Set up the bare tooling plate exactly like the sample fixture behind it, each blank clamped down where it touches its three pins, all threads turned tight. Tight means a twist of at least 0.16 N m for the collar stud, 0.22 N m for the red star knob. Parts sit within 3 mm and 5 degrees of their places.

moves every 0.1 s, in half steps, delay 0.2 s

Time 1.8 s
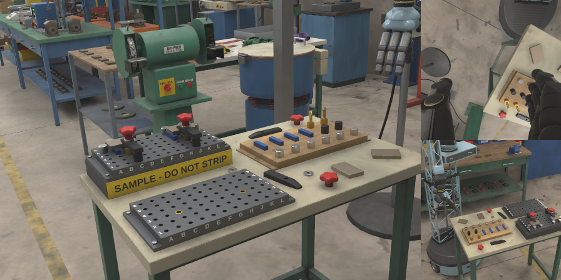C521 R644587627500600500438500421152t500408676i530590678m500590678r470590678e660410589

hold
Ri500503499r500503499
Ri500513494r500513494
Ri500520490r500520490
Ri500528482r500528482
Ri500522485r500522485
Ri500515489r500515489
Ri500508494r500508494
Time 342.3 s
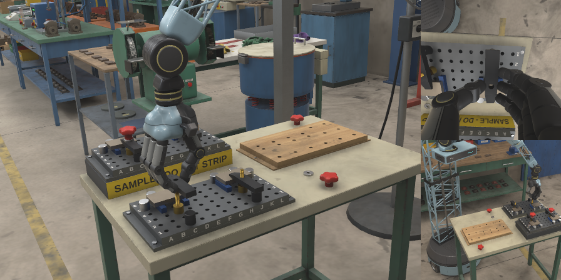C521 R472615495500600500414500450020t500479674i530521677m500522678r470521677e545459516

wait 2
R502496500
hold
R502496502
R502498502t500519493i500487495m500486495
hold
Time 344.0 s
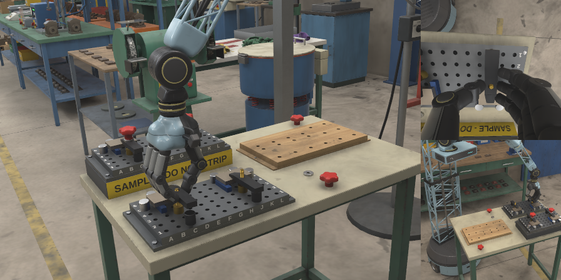C521 R472623495497600497413496451020t500478675i530521677m500521677r470521677e544464518

hold
hold
hold
Rt500515494i500491497m500490496r500491497
Rt500505498i500497499m500496499r500497499
Rt500499500i500501500m500501500r500501500
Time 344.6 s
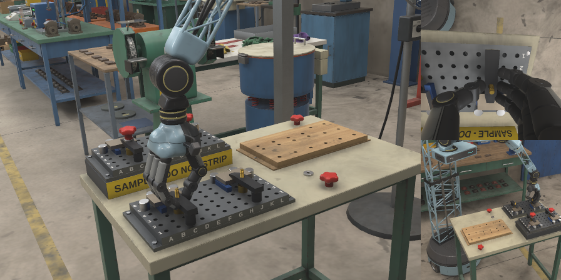C521 R472627495497600497413496451020t500478675i530521677m500521677r470521677e544467518

hold
Rt500499500i500501500m500501500r500501500
R500498500t500499500
Rt500497500i500502500m500502500r500503500
Rt500495500i500504500m500504500r500504500
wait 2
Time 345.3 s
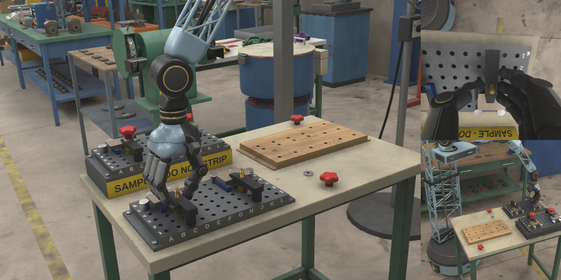C521 R472626495497600497413496451025t500475675i530524678m500524678r470523677e544467518

R500494500t500498500i500502500r500502500
R500470500m500501500
R500442500502500496500t500498500
R500430500505500495500t500499501r500501501
R500438498504500497500t500499501
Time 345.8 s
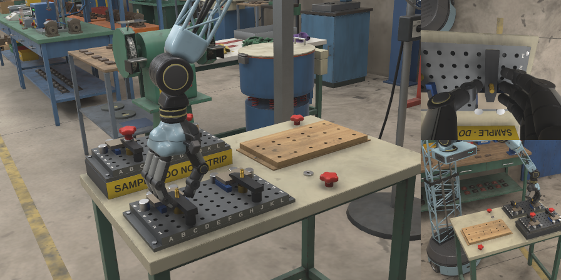C521 R472624495497600497413496451033t500471675i530528678m500528678r470527677e544465518

R500464500
hold
R500500502500500498500
hold
hold
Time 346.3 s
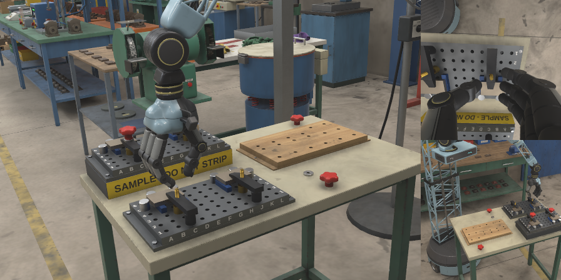C521 R473612495499600500413499450035t500469676i530528678m500528678r470528678e546456516

Rt500499500i500501501m500501500r500501500
Rt500491503i500515504m500509503r500514503
Rt500471506i500545504m500529505r500545503
Rt500451503i500577490m500544503r500577490
Rt500446498i500573482m500552498r500573482
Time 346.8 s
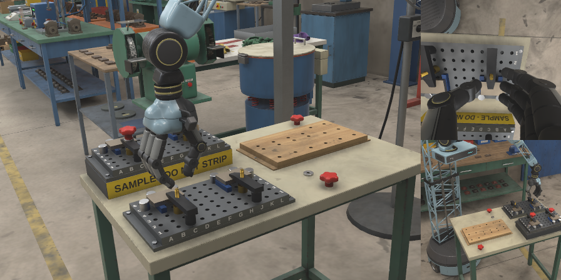C521 R472612495500600500413500450038t500468676i530531679m500530678r470531679e546456516

Rt500461495i500549481m500538495r500549481
Ri500522487r500522487
Rt500491496i500514489r500512491
Rr500510492
Rt500499499m500499500
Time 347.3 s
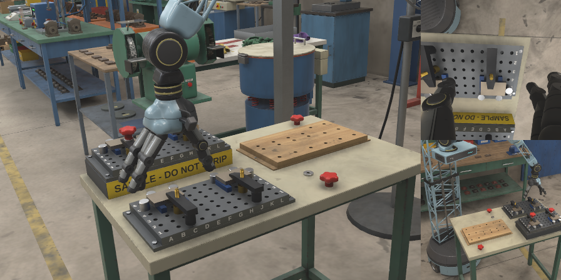C521 R472612495500600500413500450152t500412678i530616665m500588679r470615665e546456516

R503496504t500503499m500495500r500504497
R505494509t500507500m500492500
R508494515t500510499m500490499
R510496519t500510499m500490499
R511498524t500509499m500489499
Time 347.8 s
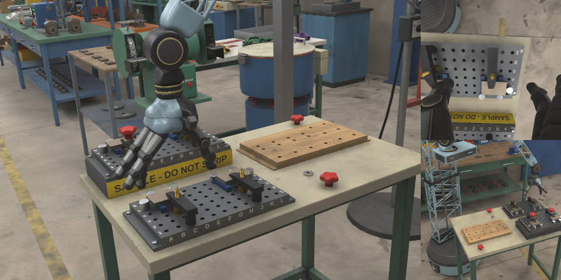C521 R473612496500600500413500450149t500412676i530624657m500585679r470625657e546455517

R515500526500498500500t500508500m500489500
R516502530t500507500m500489500
R516502532t500506500m500489500
R516504532500498500500t500507499m500489500
R518506535t500507499m500489500
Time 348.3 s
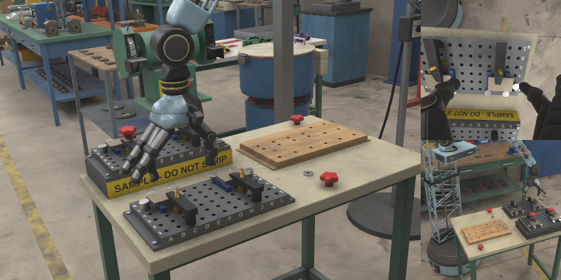C521 R476611502500600500414500450120t500425676i530624657m500568678r470625657e548453521

R518506537t500508500m500488501
R518506537500498498500t500509500m500488500
R518506537t500509501m500488495
R520506535500498500500t500510500m500488490
R518506535t500509500m500489486
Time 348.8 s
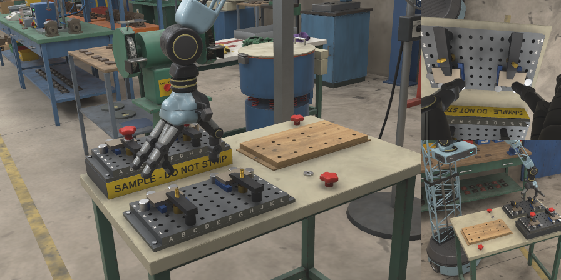C521 R480613511500600500414500448093t500435676i530624657m500551678r470625657e550453527

R518506537t500509500m500490487
R518508537500498500500t500509499m500490491
R518510537t500510494m500491495
R518510537500498500500t500511489m500498498
R518508535t500511485m500497500
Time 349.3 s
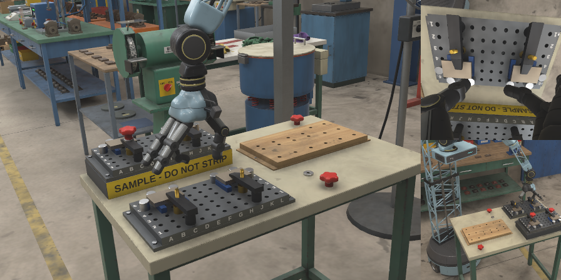C521 R485615521500600500415500447063t500447676i530624657m500533662r470625657e552452533

R518508535500498500500t500511486m500498500
R520510537t500510491m500497500
R520510537t500508496
R518510535500498500500t500502502e510508530
R518512535t500498504i500497502m500493498r500498501
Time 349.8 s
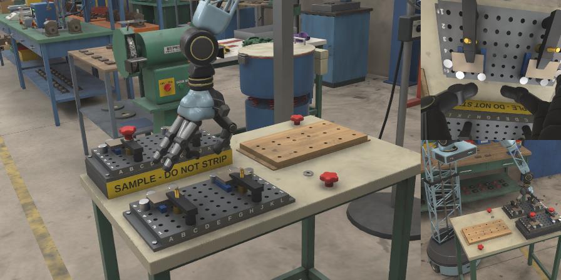C521 R489617530500600500416500446039t500465658i530624657m500528660r470625657e554453539

R518514535500498500500t500503500i500501500m500499500r500499500
R516514534r500501499
R516512532500498500500m500503501
R518514535t500502499r500501499
R518514535500498500500
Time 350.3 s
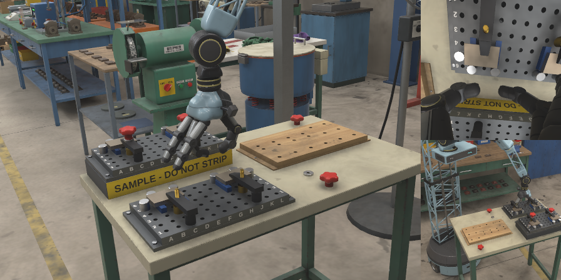C521 R494621539500600500417500444032t500469659i530624657m500524659r470623658e557455546

R516516534
R516516532
R518518533500498500500
R516518532
R514520532
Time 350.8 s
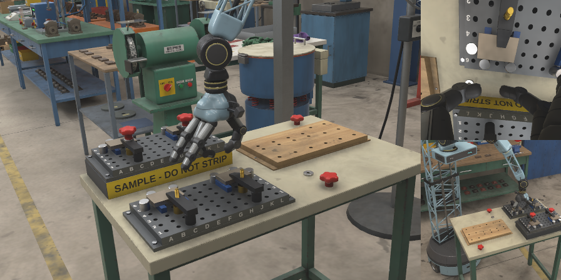C521 R498625548500600500418500443032t500471658i530625657m500526660r470624657e559457552

R516520530
R517520528502498500500
R517520528
R513520526500498500500
R511520526
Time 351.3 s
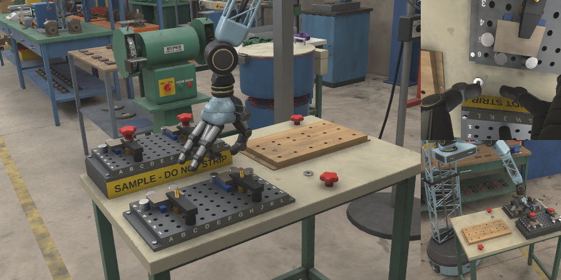C521 R502630556500600500418500442032t500471658i530625657m500526660r470624657e561461557

R509516521
R510514517
R508514513
R506514513500498500500
R505512509
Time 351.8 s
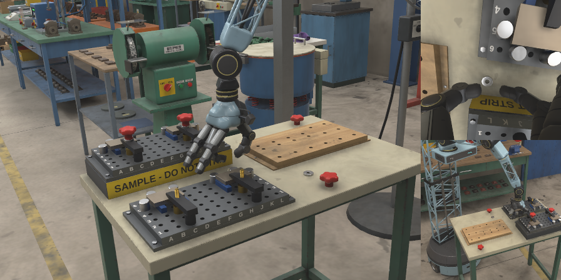C521 R505634562500600500419500441032t500471658i530625657m500526660r470624657e563465561

R503508504
R502504502
hold
hold
R500500500
